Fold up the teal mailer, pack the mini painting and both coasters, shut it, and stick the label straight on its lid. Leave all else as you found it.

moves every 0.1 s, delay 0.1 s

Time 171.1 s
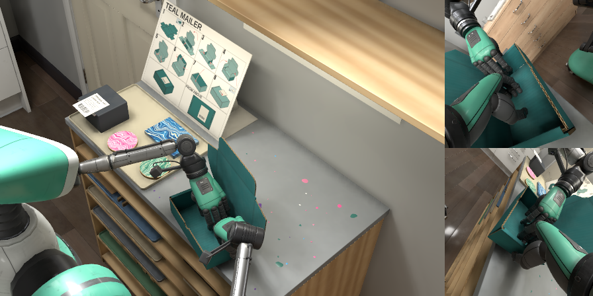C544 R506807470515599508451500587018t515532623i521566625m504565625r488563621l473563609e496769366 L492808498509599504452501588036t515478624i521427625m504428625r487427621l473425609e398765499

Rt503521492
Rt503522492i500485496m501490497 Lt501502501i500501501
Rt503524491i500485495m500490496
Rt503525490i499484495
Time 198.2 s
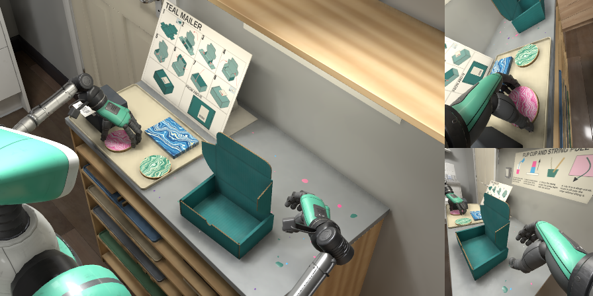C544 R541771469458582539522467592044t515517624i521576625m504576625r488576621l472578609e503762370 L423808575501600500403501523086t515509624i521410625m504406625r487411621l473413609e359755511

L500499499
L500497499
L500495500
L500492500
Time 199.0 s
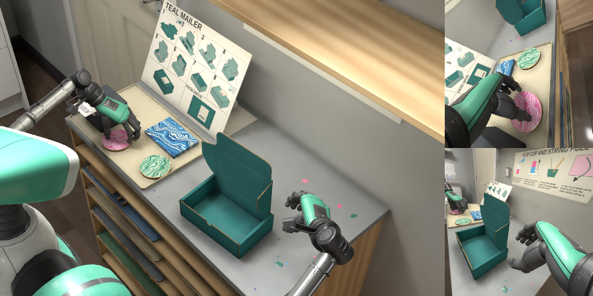C544 R541771470458582539522467592044t515517624i521576625m504576625r488576621l472578609e503762370 L423804575502600500403502523060t516491628i521423625m504410625r487414621l473413609e358755511

L500498500t499510497i500486500m500497500r500494500l500496499
hold
Ll500501501
Lm500498500
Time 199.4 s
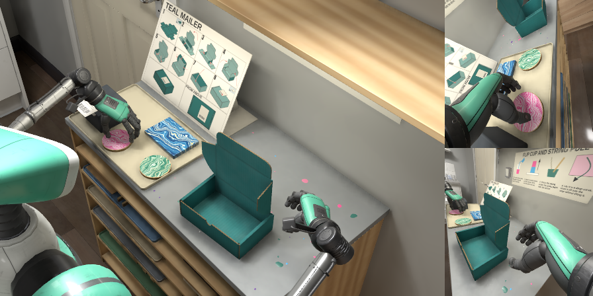C544 R541771470458582539522467592044t515517624i521576625m504576625r488576621l472578609e503762370 L423803575502600500403502523068t515494626i521411626m504410625r487409621l473408608e358754512

Li500498500
Lt500504500i500494500m500496500r500498500
Lt500509500i500489500m500492501r500494501l500497499
Lt500512499i500489499m500488500r500490500l500493497
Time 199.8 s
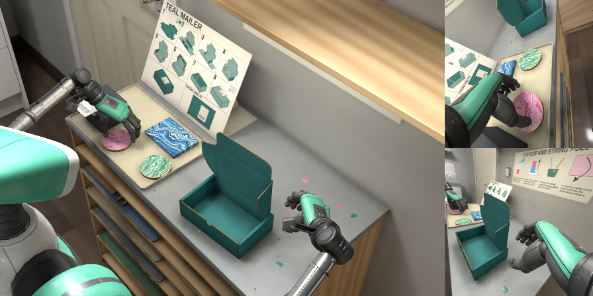C544 R541771470458582539522467592044t515517624i521576625m504576625r488576621l472578609e503762370 L423803575502600500403502523077t515499625i521407626m504408625r487408621l473408608e358754512

Lt501510498i500495499m500489500r500489500l500493497
Li500497499r500491499l500493496
Li500496499l499493496
Lt500501500
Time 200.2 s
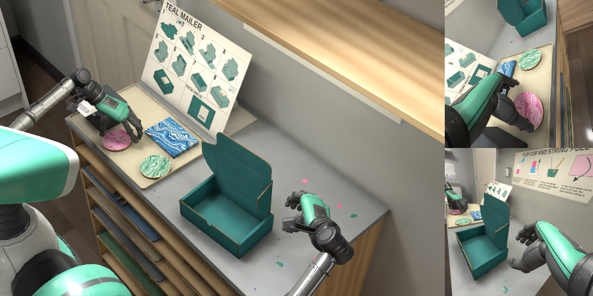C544 R541771470458582539522467592044t515517624i521576625m504576625r488576621l472578609e503762370 L423803575502600500403502523096t515511623i521399626m504395626r487395622l473401605e358754512

Lr500499500
hold
hold
L497501502500497500500
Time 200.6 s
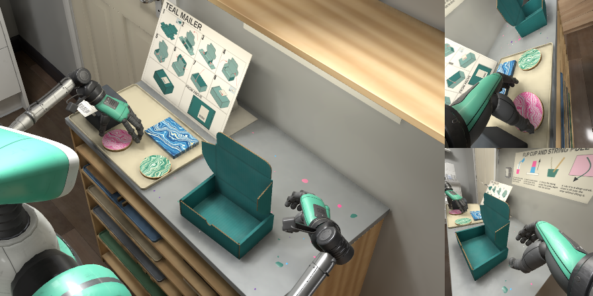C544 R541771470458582539522467592044t515517624i521576625m504576625r488576621l472578609e503762370 L423803575502600500403502523096t515512623i521394624m504394625r487393621l473399604e358754512

L493502504500495501500
L491503505500494501500
L492503504501494501500
L495505502
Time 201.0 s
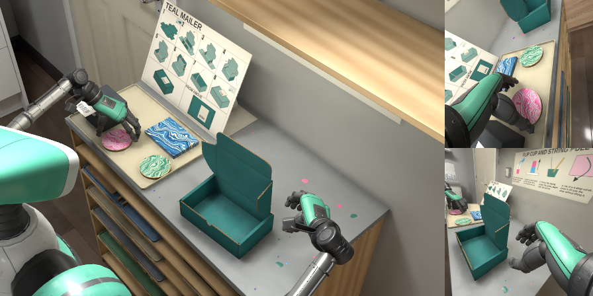C544 R541771470458582539522467592044t515517624i521576625m504576625r488576621l472578609e503762370 L420804576502600500401502517096t515512623i521394624m504394625r487393621l473399604e356754511

L498506501
L500506500
L500506500
L500507500
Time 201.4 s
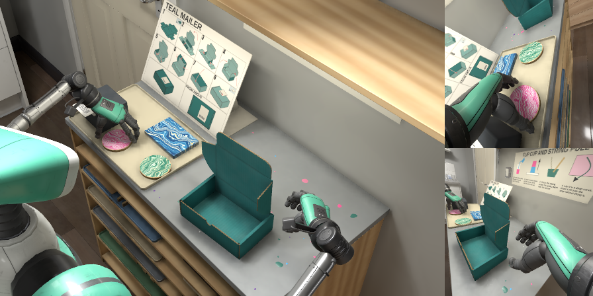C544 R541771470458582539522467592044t515517624i521576625m504576625r488576621l472578609e503762370 L419806577501600501401501515096t515512623i521394624m504394625r487393621l473399604e355755511

L500506500
L500504499
hold
hold
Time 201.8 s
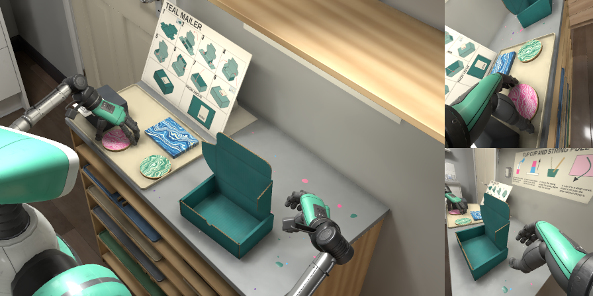C544 R541771470458582539522467592044t515517624i521576625m504576625r488576621l472578609e503762370 L419808577501600501401501515096t515512623i521394624m504394625r487393621l473399604e356756510

hold
Lt500495501i500509501m500505500r500506500l500505503
Lt500489501i500514501m500511500r500512500
Lt500492501i500508501m500512500r500512500
Li500502500m500510500r500505500l500503501
Lt500494502i500503501m500496500r500503500
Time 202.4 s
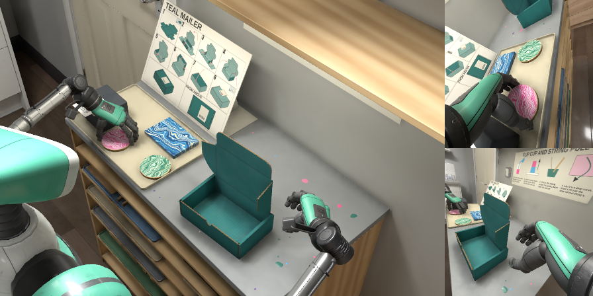C544 R541771470458582539522467592044t515517624i521576625m504576625r488576621l472578609e503762370 L420808576501600501401501515088t515506624i521403625m504402625r487403621l473404606e356756510

Lt500489502i500506501m500496500
hold
Li500507501m500502500r500501500
hold
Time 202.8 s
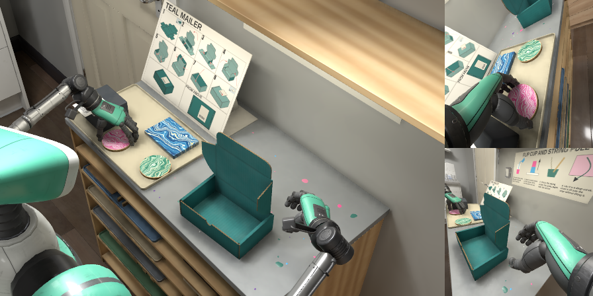C544 R541771470458582539522467592044t515517624i521576625m504576625r488576621l472578609e503762370 L419808576501600501401501515088t515504624i521403625m504400625r487406621l473406607e356756510

Li499508501r500502500
hold
L500499500
L500498500
L500497500
L500495500
L500493500
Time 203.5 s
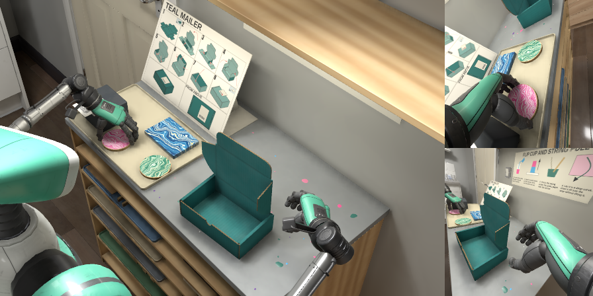C544 R541771470458582539522467592044t515517624i521576625m504576625r488576621l472578609e503762370 L420808576501600501401501515087t515504624i521403625m504401625r487407621l473406607e356756510

L500491500
L500489500
L500487500
L500489500
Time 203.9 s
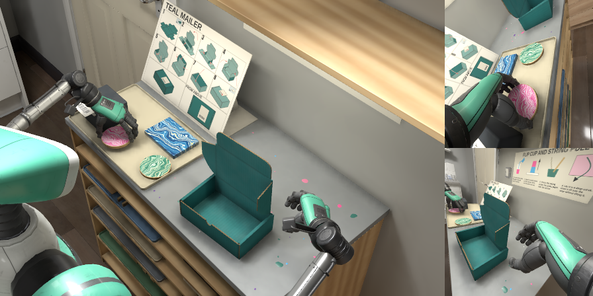C544 R541771470458582539522467592044t515517624i521576625m504576625r488576621l472578609e503762370 L420804576501600501401501515087t515504624i521403625m504401625r487407621l473406607e355755511

hold
hold
hold
L508492490500501500500
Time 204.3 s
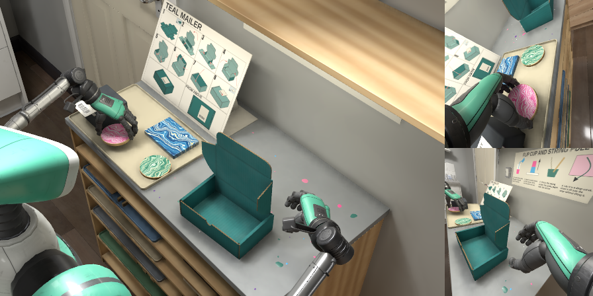C544 R541771470458582539522467592044t515517624i521576625m504576625r488576621l472578609e503762370 L420802577501600501401501515087t515504624i521403625m504401625r487407621l473406607e354754511

L516485480500502500500
L523483471500504500500
L527484468500505500500
L533486463500506500500
